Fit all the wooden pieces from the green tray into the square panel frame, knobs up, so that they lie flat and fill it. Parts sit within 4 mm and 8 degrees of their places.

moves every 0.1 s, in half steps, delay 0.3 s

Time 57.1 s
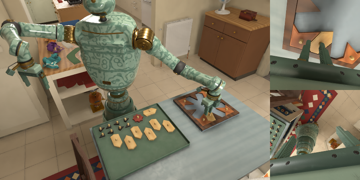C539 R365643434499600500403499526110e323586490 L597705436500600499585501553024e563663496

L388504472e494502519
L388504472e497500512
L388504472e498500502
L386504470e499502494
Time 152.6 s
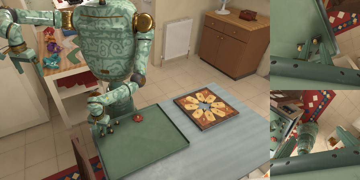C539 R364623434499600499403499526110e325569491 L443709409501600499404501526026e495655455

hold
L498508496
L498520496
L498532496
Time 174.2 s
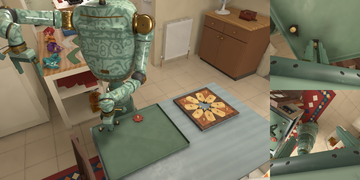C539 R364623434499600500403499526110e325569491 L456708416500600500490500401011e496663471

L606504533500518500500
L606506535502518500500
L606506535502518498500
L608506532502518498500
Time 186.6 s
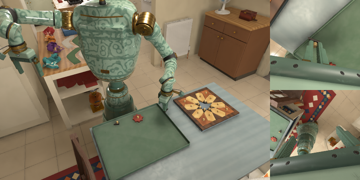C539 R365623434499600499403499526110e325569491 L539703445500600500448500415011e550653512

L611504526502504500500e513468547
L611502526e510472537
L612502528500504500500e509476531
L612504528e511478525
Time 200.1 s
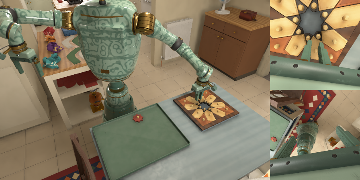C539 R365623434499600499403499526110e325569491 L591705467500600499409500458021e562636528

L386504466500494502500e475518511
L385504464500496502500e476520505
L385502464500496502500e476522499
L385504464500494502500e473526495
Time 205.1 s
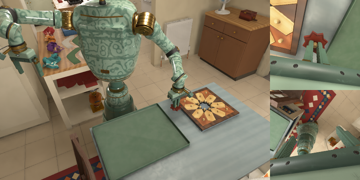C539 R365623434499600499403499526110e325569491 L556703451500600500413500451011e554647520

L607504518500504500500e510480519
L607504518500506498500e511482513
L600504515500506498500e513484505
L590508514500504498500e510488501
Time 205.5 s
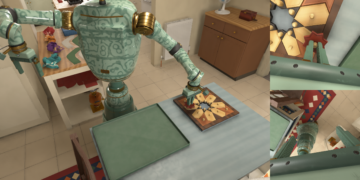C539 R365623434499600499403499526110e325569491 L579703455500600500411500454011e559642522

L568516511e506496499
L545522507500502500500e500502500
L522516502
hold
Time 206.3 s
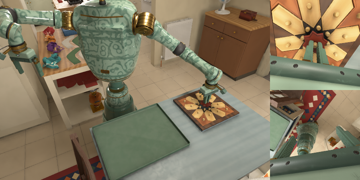C539 R365623434499600499403499526110e325569491 L604705460500600499409500458011e564640517

L498516496
L498526496
L498528496500500502500
L500522496
L500520498
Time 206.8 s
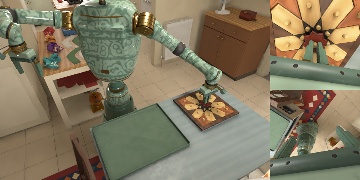C539 R365623434499600499403499526110e325569491 L604706460500600499409500458011e564640517

L498518498
L498514498
L500510498
hold
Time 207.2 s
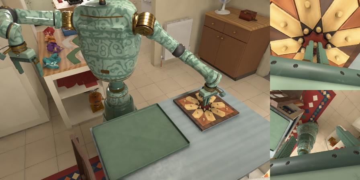C539 R365623434499600499403499526110e325569491 L604711459499600499409499458011e563642515

hold
hold
L500504498502500500513
hold
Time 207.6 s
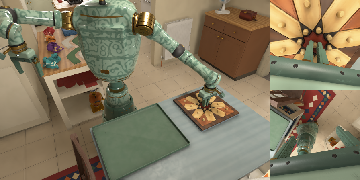C539 R364623434499600499403499526110e325569491 L604712460499600499409499458011e562642515

hold
hold
L498492496
L498472496
L500448496
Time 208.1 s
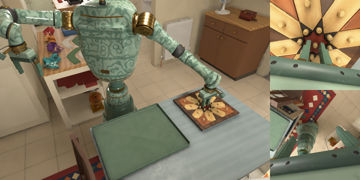C539 R365623434499600500403499526110e325569491 L604713460499600500409499458024e562642515

L500426496e512468537
L483416494
L453420489
L424438482500500502540
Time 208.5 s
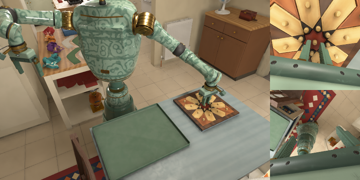C539 R365623434499600500403499526110e325569491 L604707459500600500409500458024e564640517

L403462478500500502540
L393482476500500502540
L387496476500500502540e487500526
L385500474500500502540e486508518
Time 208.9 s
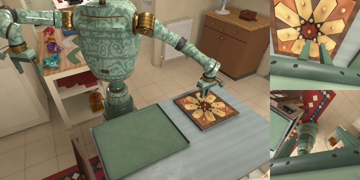C539 R365623434499600500403499526110e325569491 L595690458500600499409500458039e567633522

L385502474500500502510e489508511
L387504474e494506503
L391504476e498506496
L403504476
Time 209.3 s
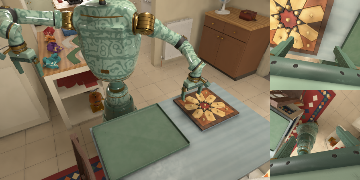C539 R365623434499600500403499526110e325569491 L573688454500600500409500458109e567632523

L419504481500500504500
L444504486
L471502491
hold
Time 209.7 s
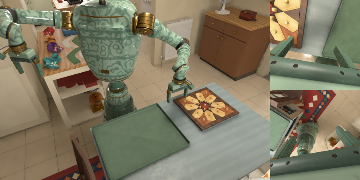C539 R365623434499600500403499526110e325569491 L552688450501600500409501459110e569633517

hold
L498504496
hold
hold
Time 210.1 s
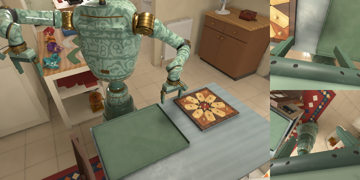C539 R365623434499600499403499526110e325569491 L545687449500600500409500458110e570634513

L496504496
hold
L495504494
hold
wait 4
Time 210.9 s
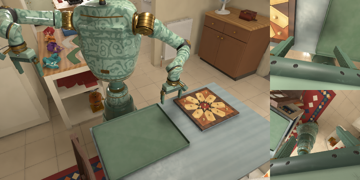C539 R365623434499600499403499526110e325569491 L544688449499600500409499458110e570634513

hold
hold
hold
hold
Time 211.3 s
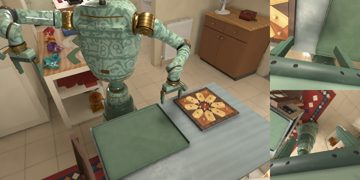C539 R365623434499600499403499526110e325569491 L544688449499600500409499458110e570634513

hold
hold
hold
hold
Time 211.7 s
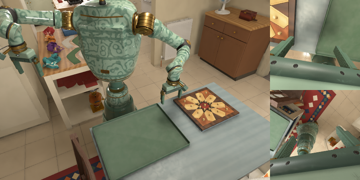C539 R365623434499600499403499526110e325569491 L544688449499600500409499458110e570634513

done
